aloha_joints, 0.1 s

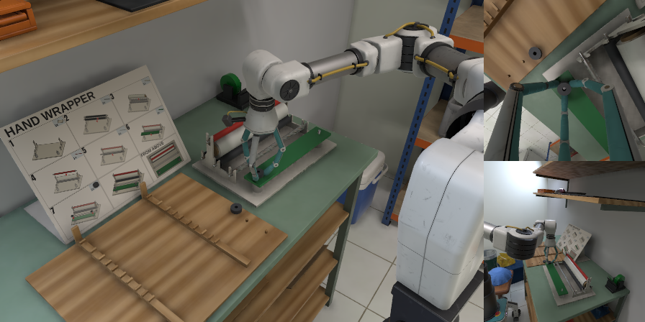R joints 80 41 -89 118 79 -88 140, 512 -105 911, 1 1 -100, 46 -89 0, 24, tips 0 -19 198, 16 9 199, -15 9 198. Torso joints 389. Base. Camera -79 510 1616, 57 -54 -62, -68 -73 1
[1.403, 0.709, -1.560, 2.057, 1.385, -1.534, 2.439, 0.14, 0.000, -0.019, 0.198, 0.016, 0.009, 0.199, -0.015, 0.009, 0.198, 0.389, 0.000, 0.000, 0.000]

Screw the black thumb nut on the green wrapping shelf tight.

[1.409, 0.710, -1.563, 2.056, 1.391, -1.532, 2.363, 0.05, 0.000, -0.015, 0.197, 0.010, 0.006, 0.197, -0.010, 0.006, 0.197, 0.389, 0.000, 0.000, 0.000]
